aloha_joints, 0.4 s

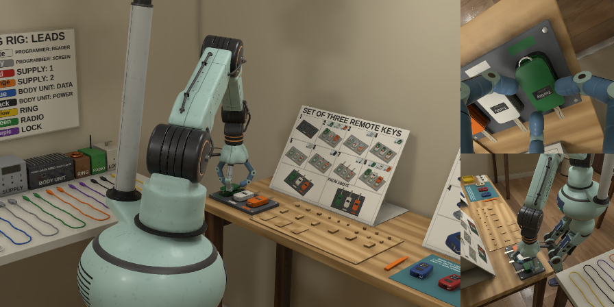R joints -53 54 76 -8 45 8, 343 492 28, 1 1 -100, 63 78 1, 44, tips 0 -31 134, 27 14 133, -26 14 132. Torso joints 287. Base. Camera -509 -1327 770, 40 87 -30, 91 -41 2
[-0.928, 0.938, 1.334, -0.141, 0.791, 0.131, 0.31, 0.000, -0.031, 0.134, 0.027, 0.014, 0.133, -0.026, 0.014, 0.132, 0.287, 0.000, 0.000, 0.000]

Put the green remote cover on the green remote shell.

[-0.926, 0.953, 1.327, -0.142, 0.782, 0.131, 0.27, 0.000, -0.031, 0.134, 0.022, 0.013, 0.131, -0.022, 0.013, 0.131, 0.287, 0.000, 0.000, 0.000]
